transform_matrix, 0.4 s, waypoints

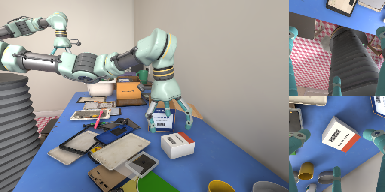R 308 -814 114, 15 -12 -98, 82 -54 19, 104, tips 0 -61 147, 52 30 147, -52 30 147. L 447 -69 248, 0 0 -100, 0 -100 0, 142, tips 0 82 147, 71 -41 147, -71 -41 147. Camera -123 -972 340, 82 49 -30, 51 -86 2
right matrix: 0.553 0.819 0.152 0.308 0.833 -0.540 -0.119 -0.814 -0.016 0.192 -0.981 0.114; gripper: 0.104; thumb: 0.000 -0.061 0.147; index: 0.052 0.030 0.147; middle: -0.052 0.030 0.147
left matrix: 1.000 0.000 -0.001 0.447 0.000 -1.000 0.002 -0.069 -0.001 -0.002 -1.000 0.248; gripper: 0.142; thumb: 0.000 0.082 0.147; index: 0.071 -0.041 0.147; middle: -0.071 -0.041 0.147

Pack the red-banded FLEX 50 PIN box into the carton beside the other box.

right matrix: 0.616 0.771 0.164 0.309 0.788 -0.602 -0.126 -0.827 0.002 0.207 -0.978 0.083; gripper: 0.105; thumb: 0.000 -0.060 0.147
left matrix: 1.000 0.000 -0.001 0.447 0.000 -1.000 0.001 -0.069 -0.001 -0.001 -1.000 0.247
